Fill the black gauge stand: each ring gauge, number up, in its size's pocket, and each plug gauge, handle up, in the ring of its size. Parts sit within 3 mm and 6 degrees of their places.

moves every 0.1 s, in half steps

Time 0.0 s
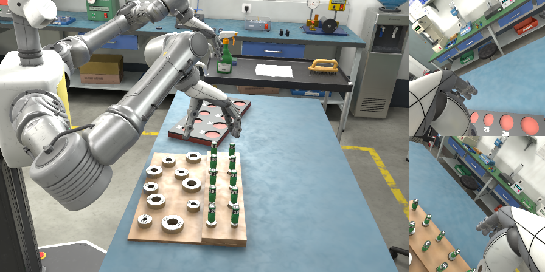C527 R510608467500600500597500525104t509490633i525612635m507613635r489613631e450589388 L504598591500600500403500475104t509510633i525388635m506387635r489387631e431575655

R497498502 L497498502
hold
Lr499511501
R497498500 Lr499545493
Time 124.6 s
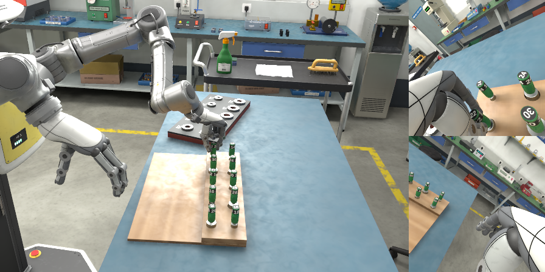C527 R451608409500600500599500485104t509490633i525612635m507613635r489613631e365589360 L516657534504600503414505449004t516466634i518438635m507453577r489457568e459571596

L498474501t501481494i502519493m500500497r500500497e495484496
L499462508t502481494m500500497r500500497e490476503
L503456520t502481494m500500497r500499497
L509460546t502481494m500500497r500499497
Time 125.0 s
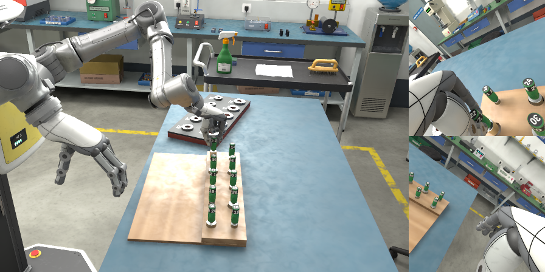C527 R451608409500600500599500485104t509490633i525612635m507613635r489613631e365589360 L516650536504600503414505449005t516466634i517438636m507452573r489456564e457567597

L518466577t502481494m500500497r500499497
L521476602t502481494m500500497r500499498e467494570
L524482612t502481494m500500497e464498572
L524486612t502481494m500499498r500498499e463504568
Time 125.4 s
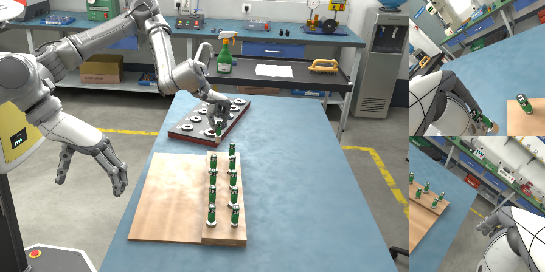C527 R451608409500600500599500485104t509490633i525612635m507613635r489613631e365588360 L521645554504600502414505449005t516466634i517438636m507452569r489455561e450565611

L525490614t502481494e464510565
L525490614t502481494e463512560
L525492614t502481494e465512554
L524494612t502481494e466512548
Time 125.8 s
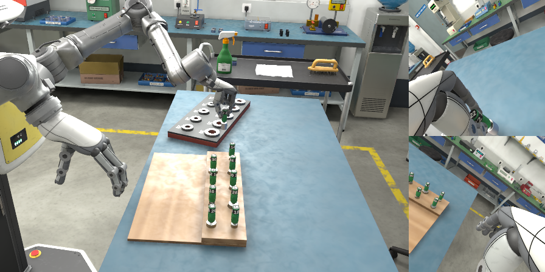C527 R451608409500600500599500485104t509490633i525612635m507613635r489613631e365589360 L527644577504600503414504449005t516466634i517438636m507451568r489453560e442567625

L526494611t502481494e470512543
L524496612t502481494e472514539
L524496612t502481494e475514534
L525496614500498497500t502481494e479516528
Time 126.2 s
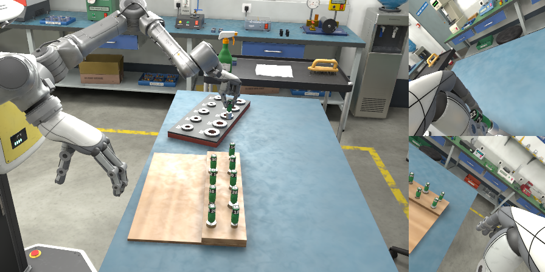C527 R451608409500600500599500485104t509490633i525612635m507613635r489613631e365589360 L532643601504600502414504449005t516466634i517438636m507451568r489453560e435569634

L526496611t502481494e482514523
L524496612t502481494e486514518
L526496611t502481494e492514513
L524498612t502481494e497516510
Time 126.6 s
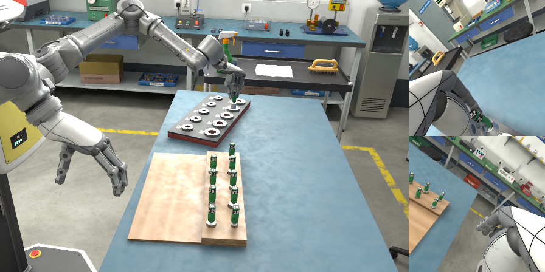C527 R451608410500600500599500485104t509490633i525612635m507613635r489613631e365589360 L538643621504600502415505448005t516466634i517438636m507451568r489453560e431572639

L524498609502500499500t502481494e504516505
L524498609t502481494e510518500
L525500606t502481494e518520494
L521504592t502481494
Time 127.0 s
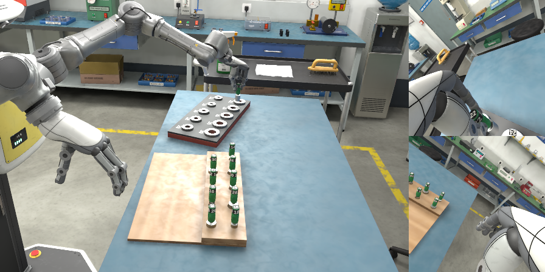C527 R451608410500600500599500485104t509490633i525612635m507613635r489613631e365589360 L544643647504600502415505448005t516466634i517438636m507451568r489453560e432575639

L515510566t502481494
L509508538t502481494
Lt502481494
L498498501t502481494
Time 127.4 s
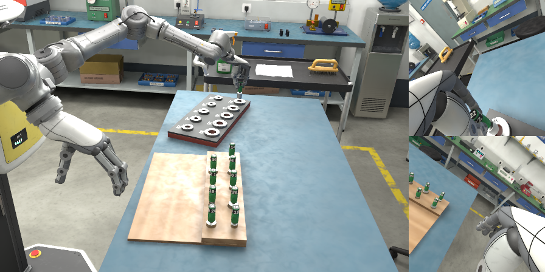C527 R451608410500600500599500485104t509490633i525612635m507613635r489613631e365589360 L547645657504600503415505448005t516466634i517438636m507451568r489453560e434578639

Lt502481494
Lt502481494
Lt502481494
L498498497t502481494
L498498494t502481494
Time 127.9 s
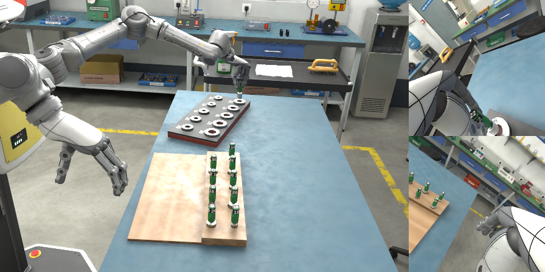C527 R451608410500600500599500485104t509490633i525612635m507613635r489613631e365589360 L547646657504600503415505448005t516466634i517438636m507451568r489453560e434578639

Lt502481494
L498496497t502481494
Lt502481494
Lt502481494
Lt502481494
L497500500t502481494
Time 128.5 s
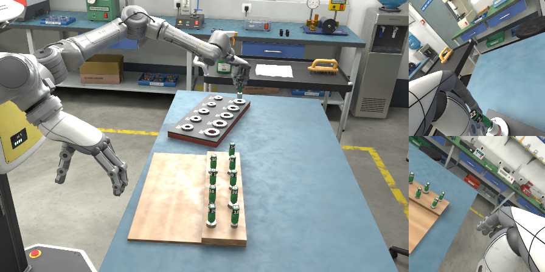C527 R451608410500600500599500485104t509490633i525612635m507613635r489613631e365589360 L547646656504600503415505448005t516466634i517438636m507451568r489453560e434578639

L498504501498500501500t502481494
L500508503t502481494
L500508500t502481494
L500508500t502481494
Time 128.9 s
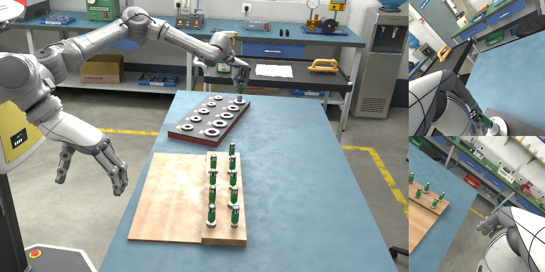C527 R451608410500600500599500485104t509490633i525612635m507613635r489613631e365589360 L547648657504600502415504448005t516466634i517438636m507451568r489453560e435579638

L497508500t502481494
L497508500t502481494
L497510500t502481494
L497510500t502481494
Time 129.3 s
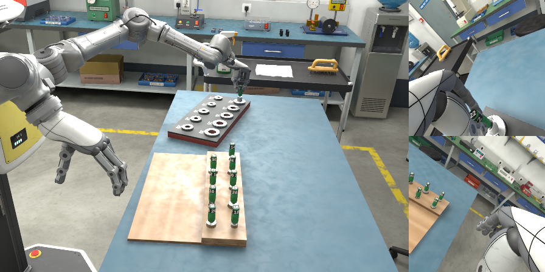C527 R451608410500600500599500485104t509490633i525612635m507613635r489613631e365589360 L547650657504600502415504448005t516466634i517438636m507451568r489453560e435580638

L497510500t502481494
L497510500t502481494
L497512500t502481494
L497514500t502481494
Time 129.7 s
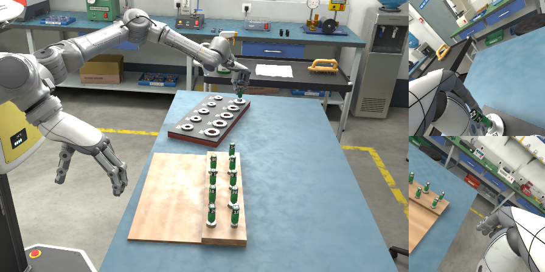C527 R451608410500600500599500485104t509490633i525612635m507613635r489613631e365589360 L547652657504600502415505448005t516466634i517438636m507451568r489453560e436581638

L498514501t502481494
L498510501t502481494
Lt502481494
Lt502481494
Lt502481494
Lt502482494i503517493
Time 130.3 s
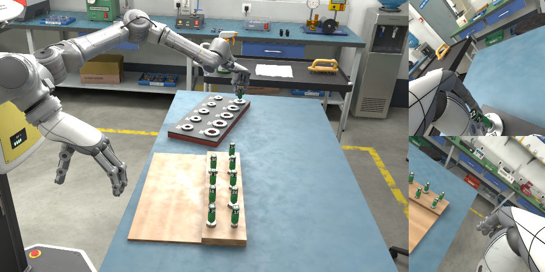C527 R451608409500600500599500485104t509490633i525612635m507613635r489613631e365589360 L547653657504600502415505448005t516466634i517438635m507451568r489453560e436582638

Lt501491498i502509497
L497504500t500501500i500500501
Li500499500
L498502501t500501500
L498488501t500501500i500500499
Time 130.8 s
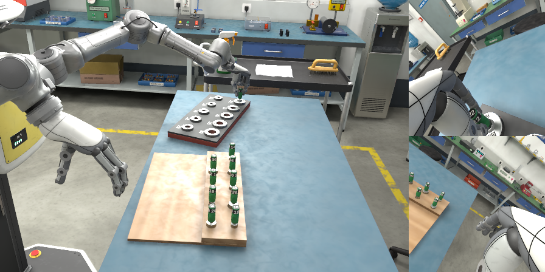C527 R451608410500600500599500485104t509490633i525612635m507613635r489613631e365589360 L547654657504600502415504448008t515469634i517437636m507451568r489453560e436582638

L497472500t500501500i500499500e502486493
L497460500t499504500i499494500m500500501r500501501
L496456498t499509500i499489500m500502504r500502505
L492456483t498510500i499487500m500503506r500501506
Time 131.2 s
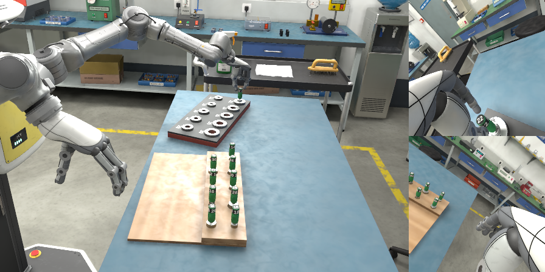C527 R451608410500600500599500485104t509490633i525612635m507613635r489613631e365589360 L547647657504600502415505448015t515473634i517431636m507452570r489454562e435579638

L489460458i500490500m500500505r500501506
L486468428t500503500m500500504r500501505
L480478403t500499500i500498500m500499506r500502504e494474495
L477486390m500500505r500501503
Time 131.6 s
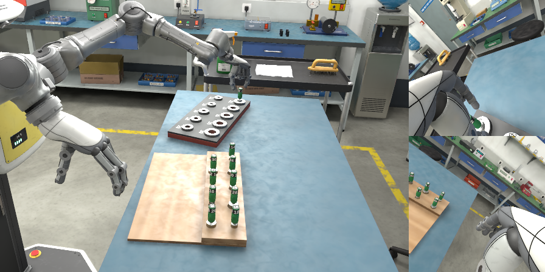C527 R451608410500600500599500485104t509490633i525612635m507613635r489613631e365589360 L544641641504600503415505448026t514479634i517421636m507453578r489457570e432574639

L476490385
L475494384t500499500
L475496384e516484478
L476498385e521482472
